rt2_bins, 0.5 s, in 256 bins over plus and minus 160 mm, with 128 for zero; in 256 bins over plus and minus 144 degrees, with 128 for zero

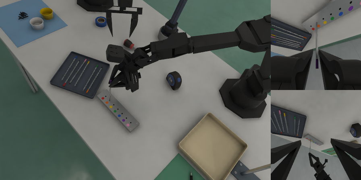R 306 -72 169, 41 40 -82, -71 71 -1, 66. L 490 45 134, 49 -40 -77, 67 74 3, 13. Camera 785 295 713, -48 -25 -84, -63 77 14

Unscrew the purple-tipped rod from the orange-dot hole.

0 128 128 128 128 128 128 0 131 126 111 128 130 90 206
